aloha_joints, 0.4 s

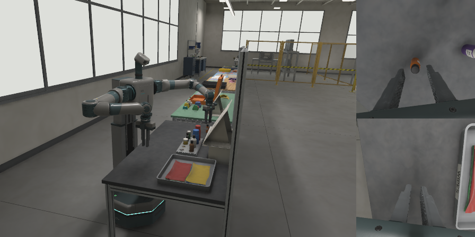R joints 84 78 -85 127 -92 90 -47, 438 -425 158, 0 0 -100, 100 9 -1, 20. L joints 90 70 -100 109 -94 80 23, 530 447 109, 0 0 -100, -27 -96 0, 49. Torso joints 737. Base. Camera 1399 -1708 832, -46 84 -29, 87 49 3
[1.565, 1.222, -1.740, 1.897, -1.632, 1.399, 0.409, 0.38, 1.463, 1.370, -1.492, 2.211, -1.606, 1.567, -0.824, 0.16, 0.737, 0.000, 0.000, 0.000]

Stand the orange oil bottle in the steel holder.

[1.536, 1.220, -1.750, 1.890, -1.653, 1.367, 0.408, 0.38, 1.463, 1.370, -1.492, 2.210, -1.606, 1.567, -0.824, 0.16, 0.737, 0.000, 0.000, 0.000]
